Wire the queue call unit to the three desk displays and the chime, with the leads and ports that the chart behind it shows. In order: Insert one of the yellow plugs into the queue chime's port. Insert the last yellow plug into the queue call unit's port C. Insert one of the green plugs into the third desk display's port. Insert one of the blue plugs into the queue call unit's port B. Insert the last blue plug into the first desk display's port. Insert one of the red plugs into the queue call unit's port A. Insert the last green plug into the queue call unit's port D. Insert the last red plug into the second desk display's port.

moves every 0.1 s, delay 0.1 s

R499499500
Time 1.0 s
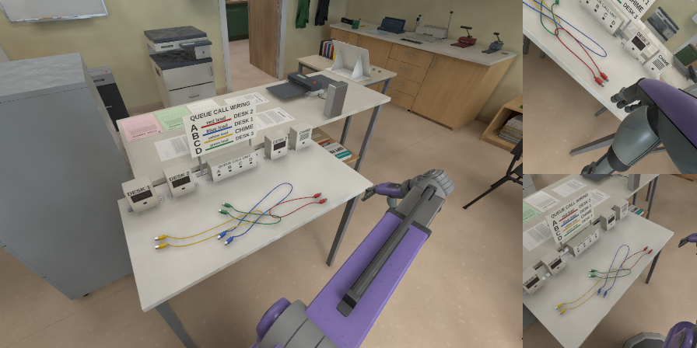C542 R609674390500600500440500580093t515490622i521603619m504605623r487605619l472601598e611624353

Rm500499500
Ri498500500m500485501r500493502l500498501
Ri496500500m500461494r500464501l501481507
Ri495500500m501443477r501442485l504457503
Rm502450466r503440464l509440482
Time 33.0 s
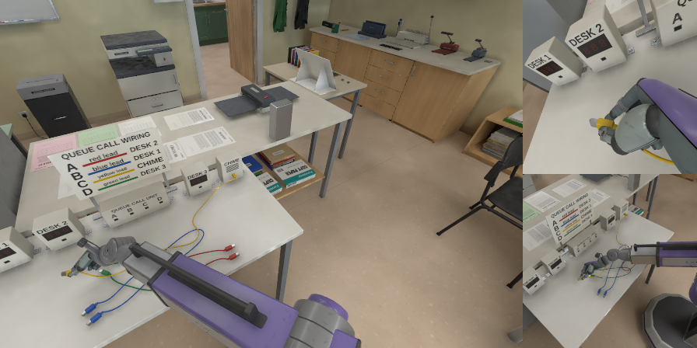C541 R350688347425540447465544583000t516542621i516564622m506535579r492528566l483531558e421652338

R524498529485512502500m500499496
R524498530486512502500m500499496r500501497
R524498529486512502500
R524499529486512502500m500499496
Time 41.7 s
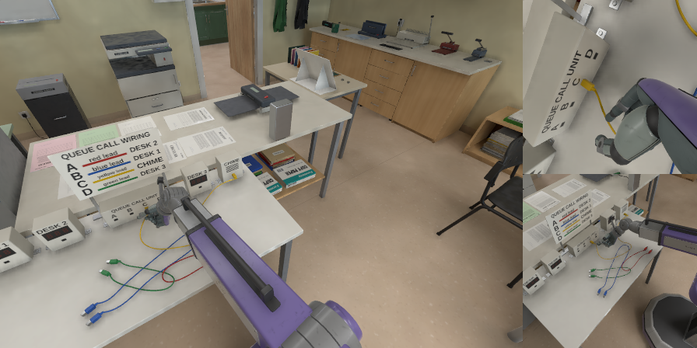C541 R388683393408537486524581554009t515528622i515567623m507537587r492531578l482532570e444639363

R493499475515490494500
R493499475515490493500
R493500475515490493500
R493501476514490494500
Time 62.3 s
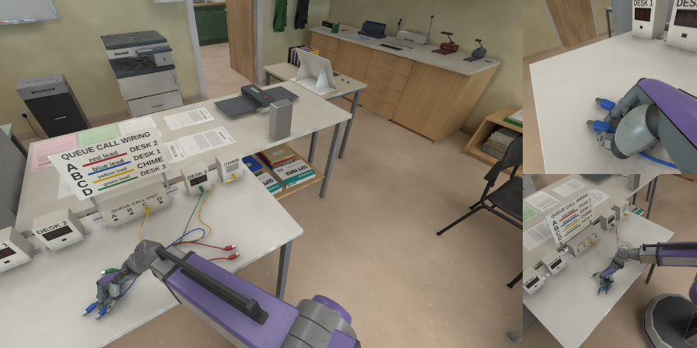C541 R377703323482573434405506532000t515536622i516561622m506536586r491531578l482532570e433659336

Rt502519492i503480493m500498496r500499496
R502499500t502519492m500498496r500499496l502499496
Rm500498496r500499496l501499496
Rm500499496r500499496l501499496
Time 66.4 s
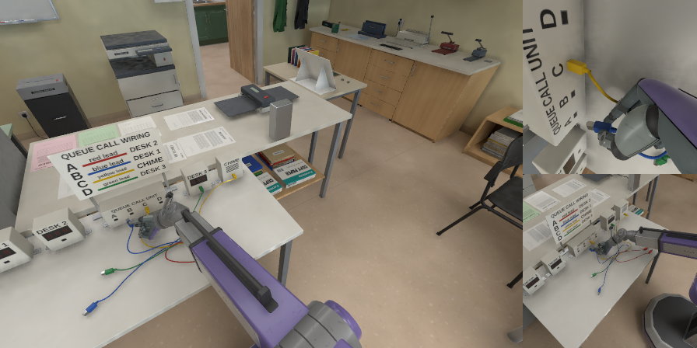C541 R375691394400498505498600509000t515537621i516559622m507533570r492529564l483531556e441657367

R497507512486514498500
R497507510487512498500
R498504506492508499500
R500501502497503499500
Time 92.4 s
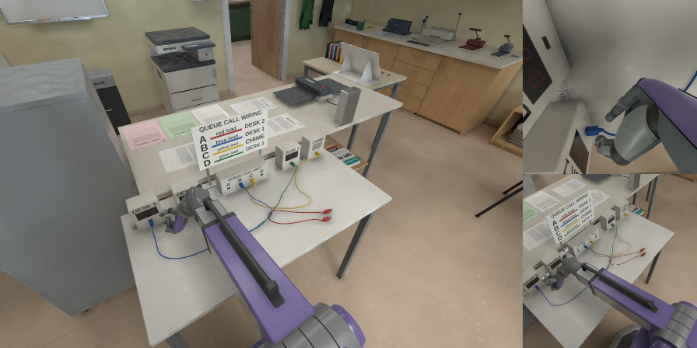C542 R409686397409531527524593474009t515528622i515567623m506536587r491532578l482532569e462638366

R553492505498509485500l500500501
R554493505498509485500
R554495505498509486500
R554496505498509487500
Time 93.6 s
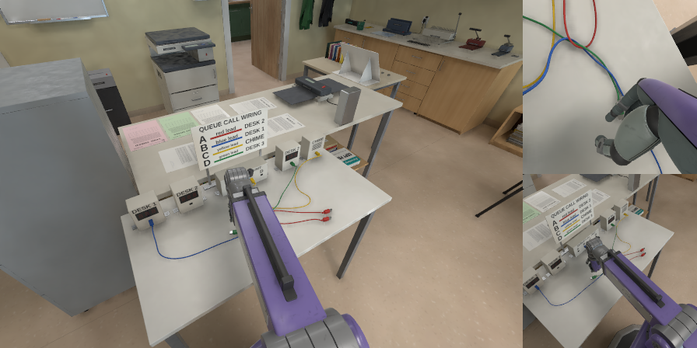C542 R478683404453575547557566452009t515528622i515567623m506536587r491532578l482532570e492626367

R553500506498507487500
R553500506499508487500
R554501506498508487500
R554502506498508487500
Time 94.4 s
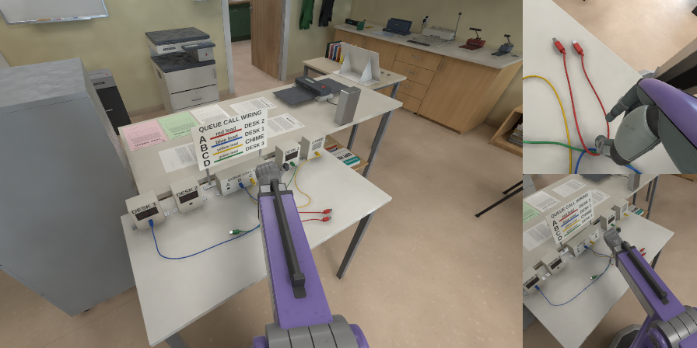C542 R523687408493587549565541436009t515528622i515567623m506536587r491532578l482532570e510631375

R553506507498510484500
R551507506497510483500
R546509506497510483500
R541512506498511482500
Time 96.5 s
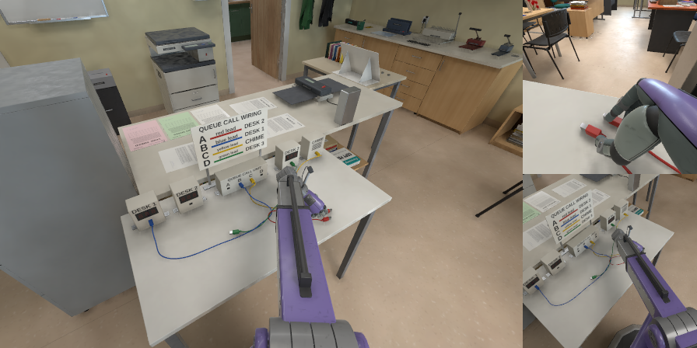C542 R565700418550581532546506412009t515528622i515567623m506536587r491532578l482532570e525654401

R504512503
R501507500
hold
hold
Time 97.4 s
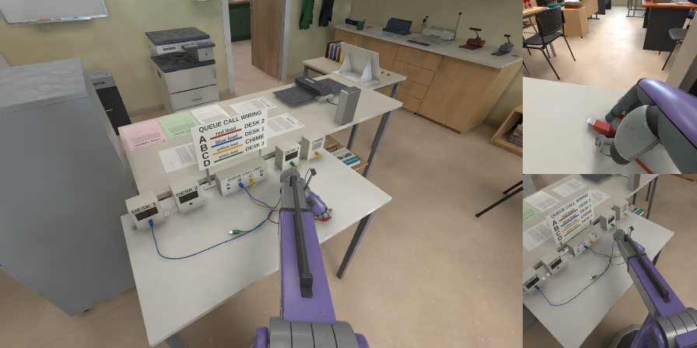C542 R567704419551581531544506410005t515531622i515566623m506536587r491532578l482532570e526658403

R500501500t500504500i500496500
R500500501t500504500i501495499
R500500501t500504500i501495499
R499500501t500501500i500501500
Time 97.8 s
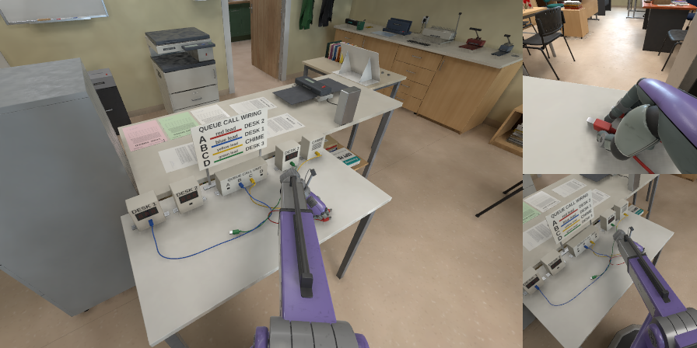C542 R567705419551581530544506410000t515535622i516561622m506536587r491532578l482532570e526658404

R499500501t501506497i501495499m500500499r500499499l501500500
R499500501t501512495i502486497m500498496r500499496l501499497
R500499501t502517492i503480494l502499496
Rt501510496i502487497m500498496r500499496
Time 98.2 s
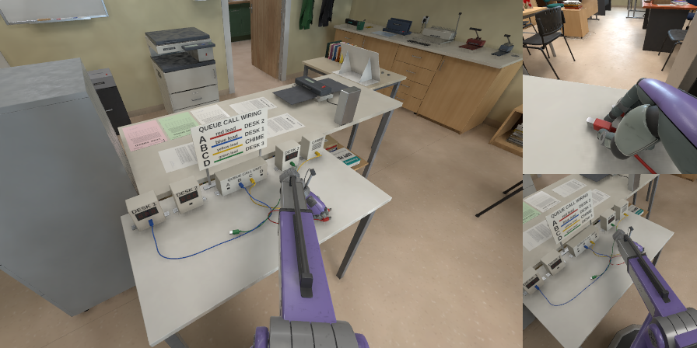C542 R567705420551581530544506410000t515537621i516561622m506535584r491531576l482531568e525658404

Rt501506498i501494499m500498496r500499496l502500496
Rm500498496r500499496l501499496
Rm500499496r500499496l501499496
Rm501499496r500499496l501499496
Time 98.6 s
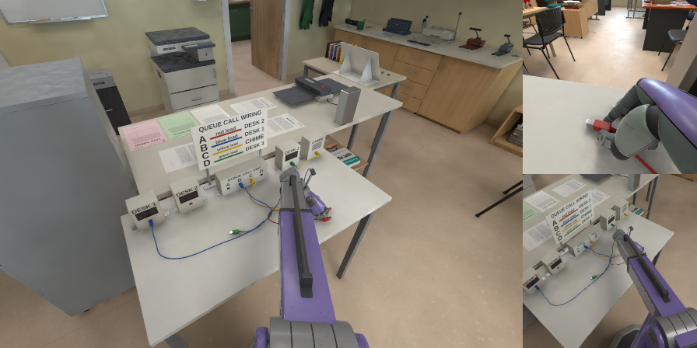C542 R567705420551581530544506410000t515536622i517560622m506533580r491530572l483531563e525658404

R499497499501500501500m501499496r500499496
R495486500502497505500m500499496r500499496
R489475500502493509500m500499496r500499496l500501499
R482473500503490513500
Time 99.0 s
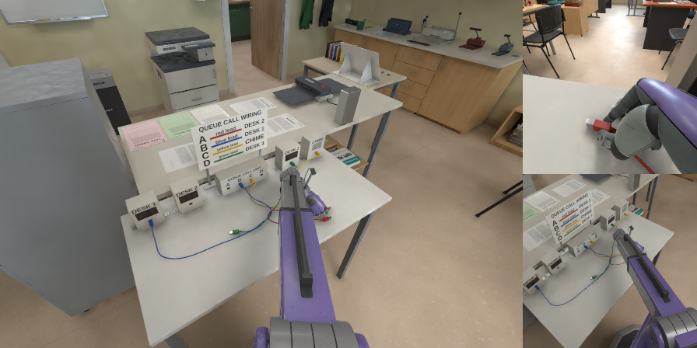C542 R566703420548582532545508411000t515536622i517560622m507532575r492529569l484530559e526655403

R476478501504489515500m500500497r500500496l500501499
R472483502504488515500
R470487503504488515500t501510496i501492498m500501498
R468490503504488515500t501512496i501490498r500500497
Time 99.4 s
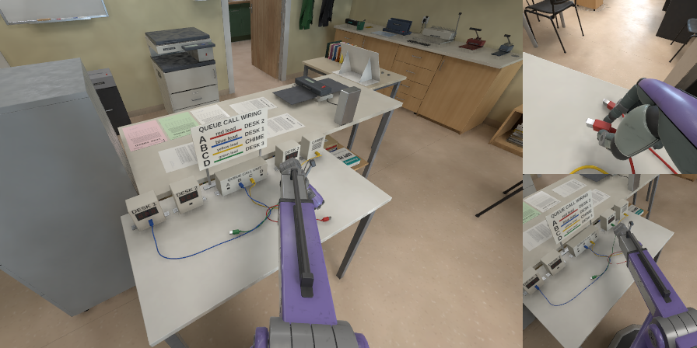C542 R554693421522588542556524421000t515536622i517560622m507532571r492528566l483531557e523639394

R467491503504489516500t502513495i502488497m500501499
R468493503504489516500t502515494i502486496
R467495503504488516500t502517493i502484495r500501498
R466497503504488516500
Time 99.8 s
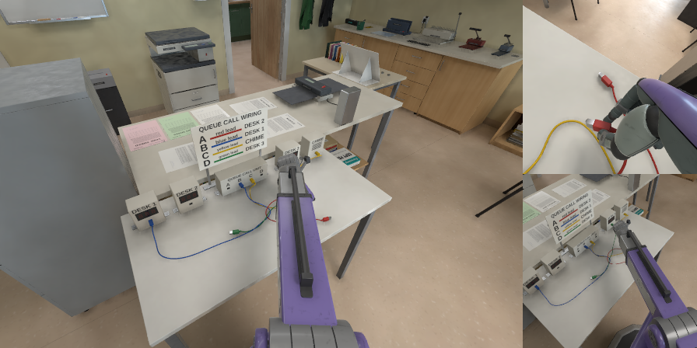C542 R541690422498588548561539431000t515537621i517559622m507533570r492528565l483531557e522634391

R465497503504488516500t503517493
R465498504504488516500
R465499504504488515500
R465500504504489515500
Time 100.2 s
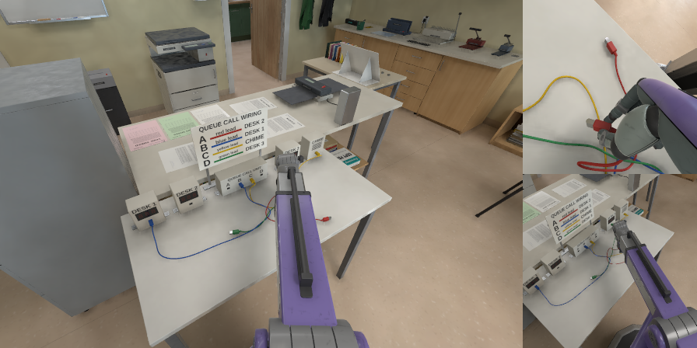C542 R523689424467580550560558446000t515537621i516559622m507533570r492529564l483531557e520631387

R465500504504489516500
R466501504504488516500
R466502505504488516500
R467502505503488516500
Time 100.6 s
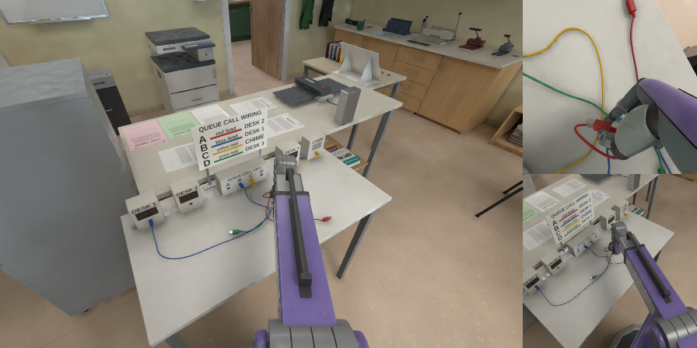C542 R507688426443568546554574459000t515537621i516559622m507533570r492529564l483531557e519632386

R467502505504488516500
R468503506504488516500
R469504506504488516500
R470505507504488516500
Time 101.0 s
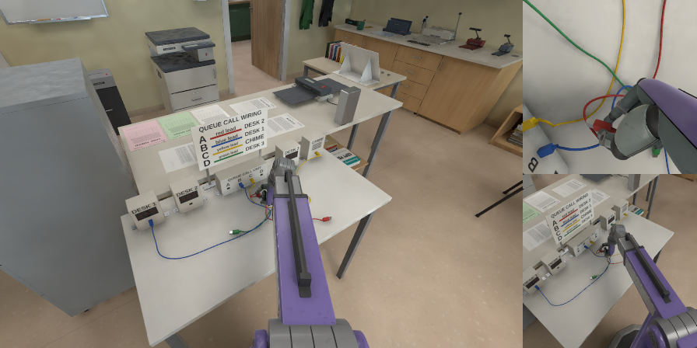C542 R494689428424552539543585470000t515537621i516559622m507533570r492529564l483531557e518636388

R471506507503489516500
R473507507503489516500
R474507508504488516500t502520492i503481493
R477509508504488516500
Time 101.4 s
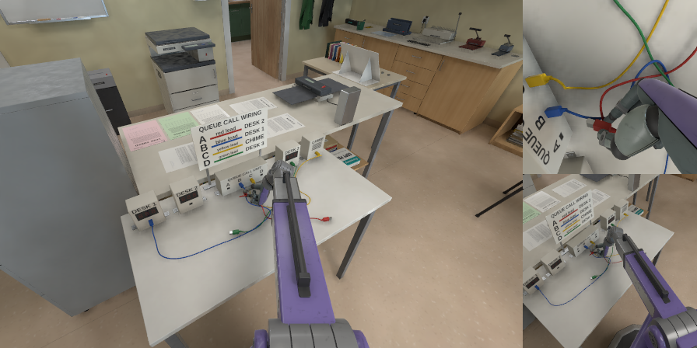C542 R480690430408529526525595482000t515537621i516559622m507533570r492529564l483531557e518646395

R478511509504488516500
R482513510504488516500
R486513510503489515500
R493509506502493509500
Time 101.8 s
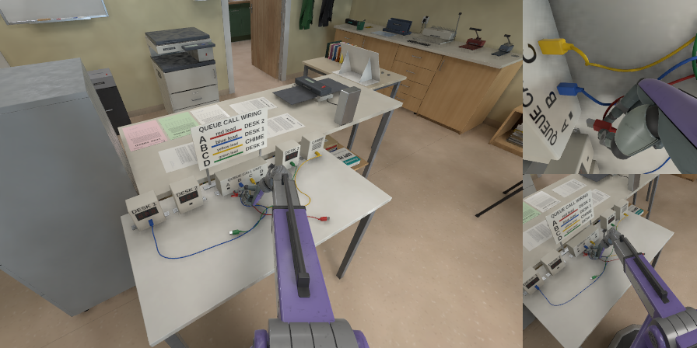C542 R470694434401506510505599490000t515538621i516560622m507533570r492529564l483531557e519658405

Rt502516494i503484495
R501500500500500501500t502511496i502489497m500500499l501500500
R501499500t501509497i501492498
Ri501491498
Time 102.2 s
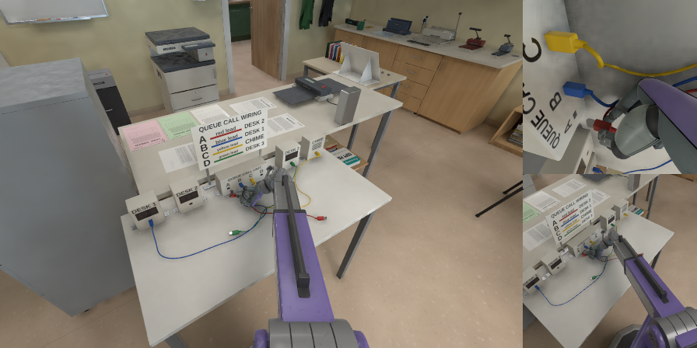C542 R469695435400500506499600491000t515537622i516560622m507533570r492529564l483531556e519661406

R499499500l500500501
R497501502
R496503505
R495504507501499500500
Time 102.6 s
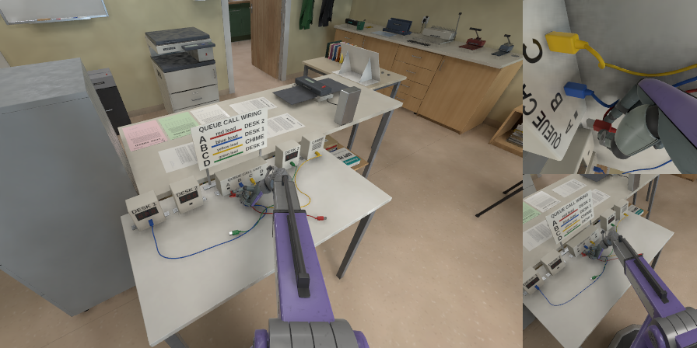C542 R468696436400500506499600491000t515537622i516560622m507533570r492529564l483531557e518661408

R495504507
R496503506
R497501505
R497499504
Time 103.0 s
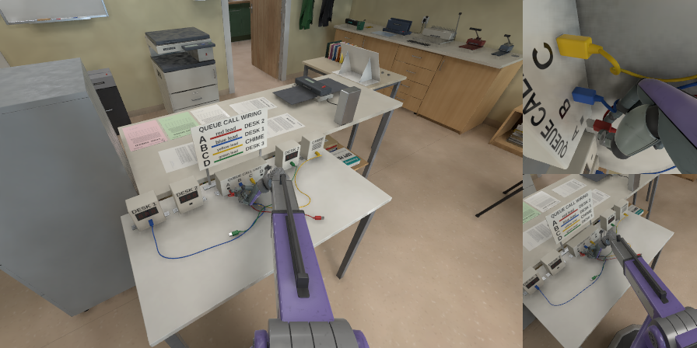C542 R467698439400500505499600492000t515537622i516560622m507533570r492529564l483531557e517662411

R497499504
R497499503
R498499503
R499499502
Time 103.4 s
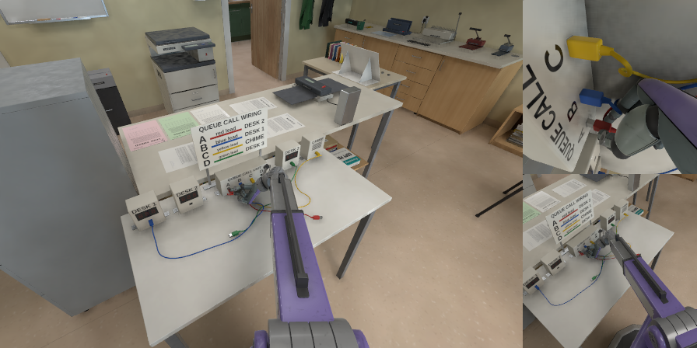C542 R465697440400500505500600492000t515537622i516560622m507533570r492529564l483531557e516662412

Rt502511496i502490497
Rt502513496i502488497
Rt502514495i502485496
Rt503519492i503480493m500500501
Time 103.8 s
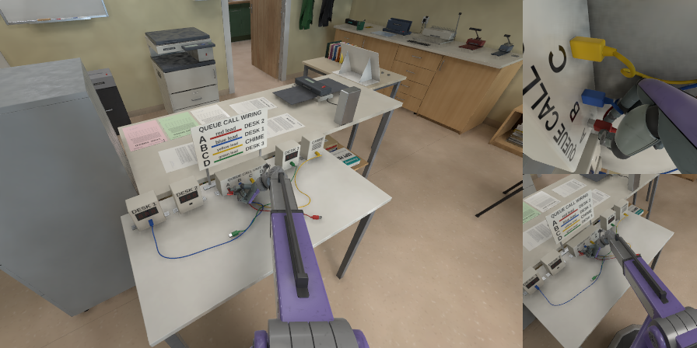C542 R465697441400500505500600492000t514538622i516561622m507533570r492529564l483531557e516662412

R498499502497500500500t505529485i506471487l501500502
R496499505495500501500t506534481i507465483l501500501
R495499506494500501500
R495499507493500501500
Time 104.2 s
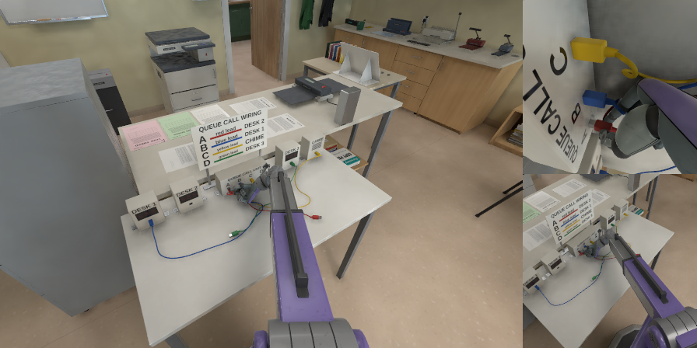C542 R465697442400500505499599487000t513539621i516560622m507533571r492529564l483531557e515663415

R495498507493500501500m500500499
R494498508493500501500
R493498508494500501500
R492498509494500501500
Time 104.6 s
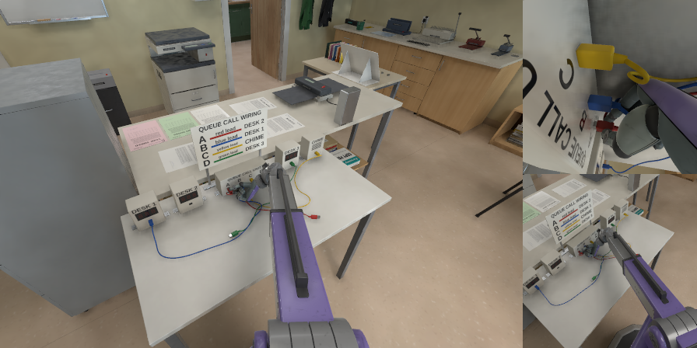C542 R464697443400500505499597476000t510541620i516561622m507533570r492529564l483531557e514663420

hold
hold
hold
R497499502500500500500
R499499499
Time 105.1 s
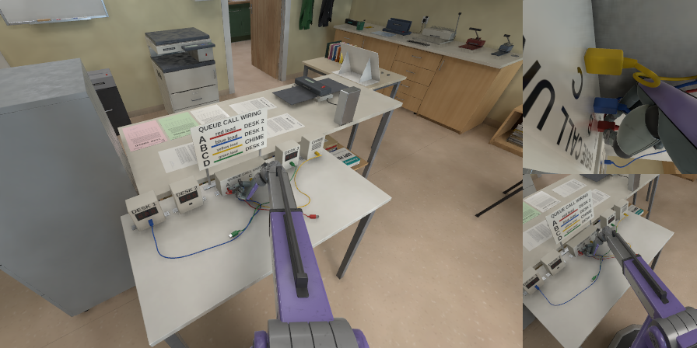C542 R463697444400500504499596472000t509542620i516562622m507533570r492529564l483531557e514663422

R500499498
R500499498
hold
hold
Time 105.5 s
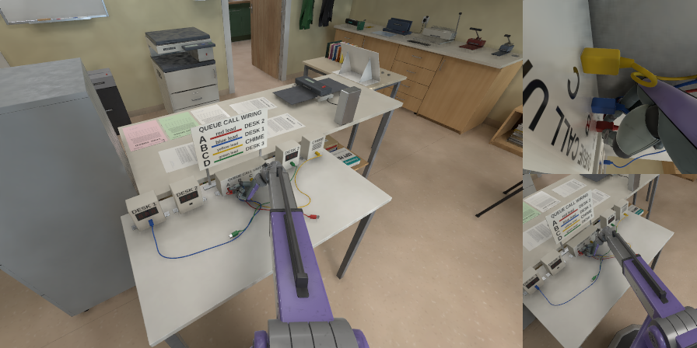C542 R464698443400500504499596472000t510541621i517561622m507533570r492529564l483531557e515663421

R500500498t509527485i506467486m500500501r499500500l500500501
Rt507513494i503481494m500500506r499500504l500501504
R500500498t505495500i499500500m499503514r499501507l500501511
Rt504489501i498507501m499504511r499502508l500500508
Rt504489501i497508501m500503510r500502508l500500505
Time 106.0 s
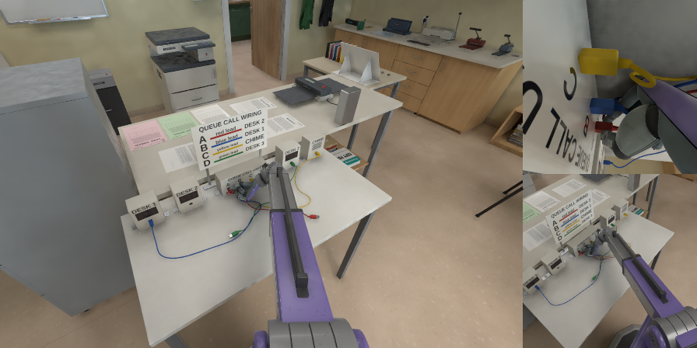C542 R464698443400500504499596472000t512536621i517561622m506534579r491530571l482531563e515663421

R501499499t502491501i498507501m500502506r500500505l500501502
Rt501497500i500502500m500501505r500501503l500501502
Rm500500502r500500502l500501505
Rt500501500i500499500
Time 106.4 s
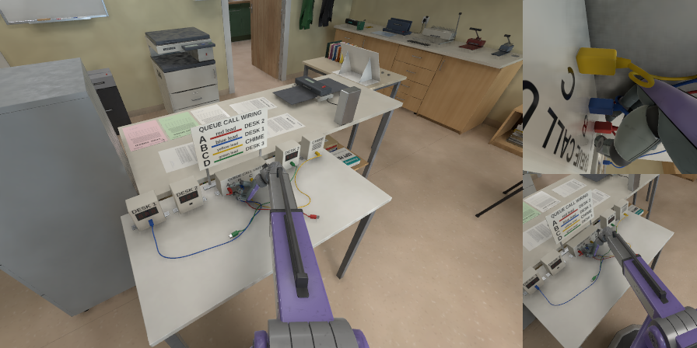C542 R464698443400500504499596472010t515527622i515567623m506537587r491531577l482532567e515663421

R501499499
hold
hold
Rr500500499
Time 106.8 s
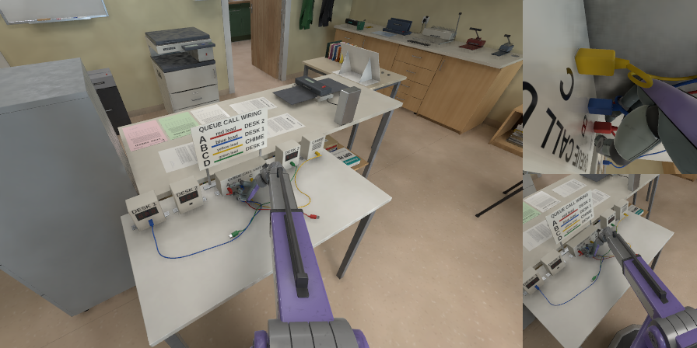C542 R464698443400500504499596472009t516528622i515567623m506536587r491531579l482532570e515663421

hold
R508498497501499500500
R521495492504498500500
R528489489508495500500
R526484490512492500500
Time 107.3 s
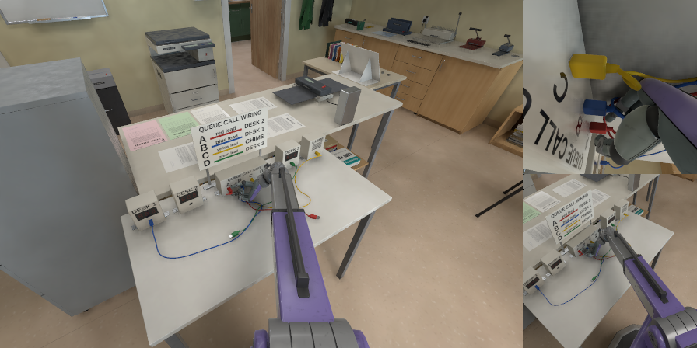C542 R470697441400500502499597475009t516528622i515567623m506536587r491531579l482532570e521661418

R520482492515489499500
R513482493517489499500
R508484493517489500500
R505488491517489500500
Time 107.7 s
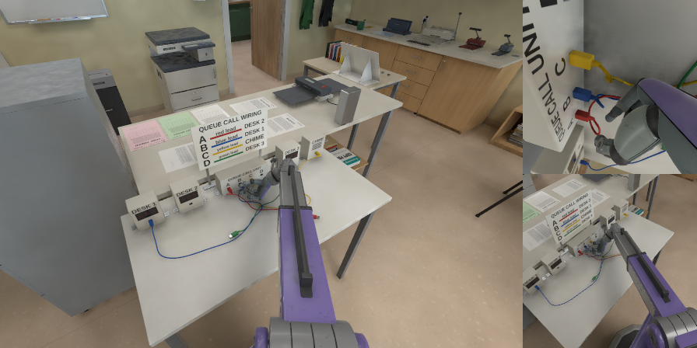C542 R477690437401502488502600497009t516528622i515567623m506536587r491531579l482532570e526655415

R504492488517489500500
R504493486517489500500
R503494486516489500500
R503495485516489500500
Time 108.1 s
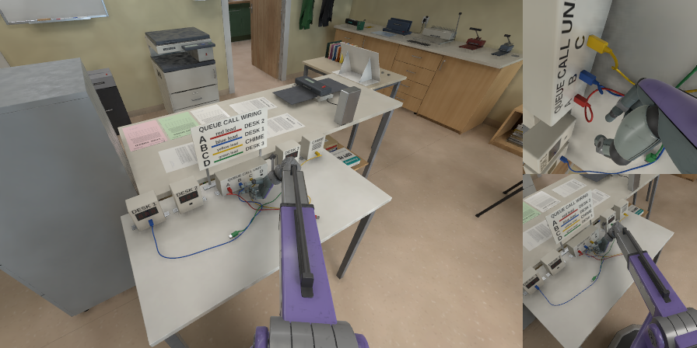C542 R479687432404507473500598522009t516528622i515567623m506536587r491531579l482532570e527651411

R502496484517489500500
R502497483517489500500
R502497483516489500500
R502498483516489500500
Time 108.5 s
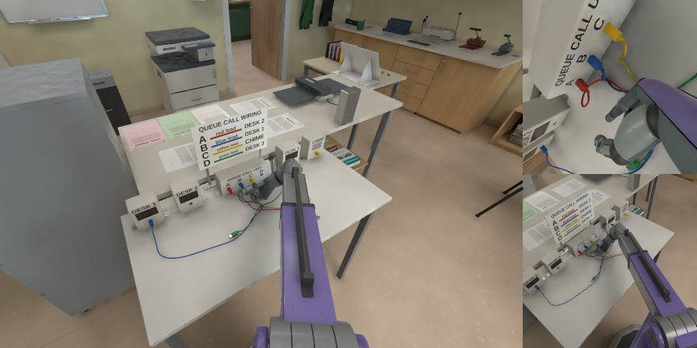C542 R480686425410515460495589545009t516528622i515567623m506536587r491531579l482532570e527650404

R501498483517489500500
R501499482517489500500
R501499482516489500500
R501499482516489500500
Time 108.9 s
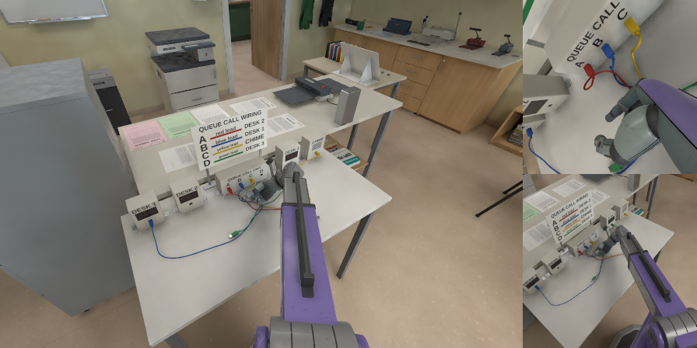C542 R481686417417526451486576563009t516528622i515567623m506536587r491531579l482532570e527649396

R501499482517489500500
R501500482517489500500
R500501483516489500500
R500502484516489499500
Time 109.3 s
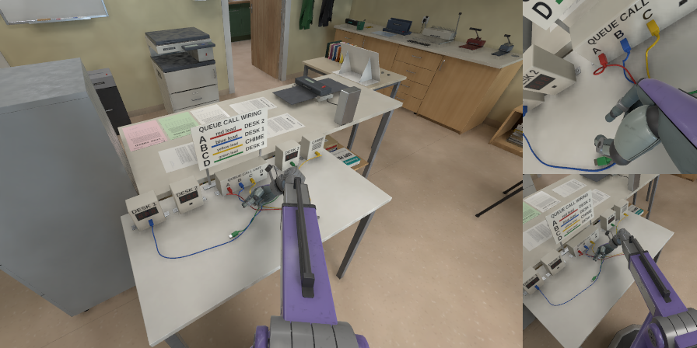C542 R482686410425538446475559577009t516528622i515567623m506536587r491531579l482532570e527648389

R501502484517489499500
R501503485517490500500
R500504486516490500500
R500506487516489500500
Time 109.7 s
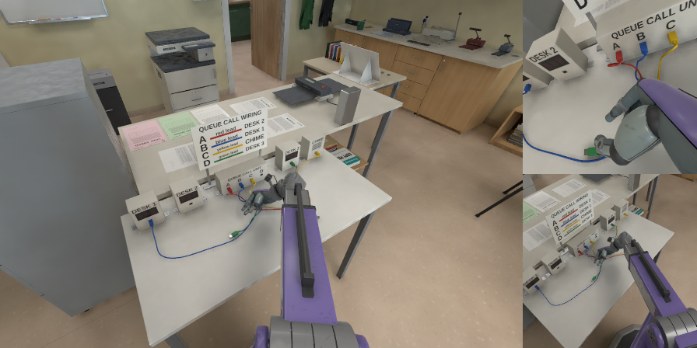C542 R482688404434552446463539584009t516528622i515567623m506536587r491531579l482532570e527648381

R500507488517489500500
R500508489517489500500
R500510491516489500500
R500513494516489500500
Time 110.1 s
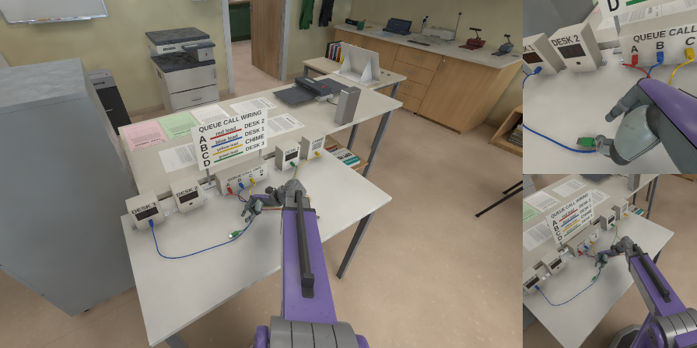C542 R483692399442565451449518584009t516528622i515567623m506536587r491531579l482532570e527651376

R500511496513491499500
R500506498
hold
hold
